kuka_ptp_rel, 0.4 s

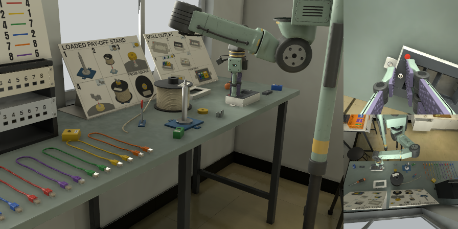R joints -16 106 94 130 79 77 -116, 468 -280 56, 0 0 -100, 6 -100 0, 16. Torso joints 619. Base. Camera 94 1282 464, 37 -88 -31, -92 -39 1

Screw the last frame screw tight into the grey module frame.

PTP_REL {A1 -0.17, A2 3.60, A3 1.27, A4 0.73, A5 -1.94, A6 -3.14, A7 -43.64}
SET_torso({t1 -2.3})
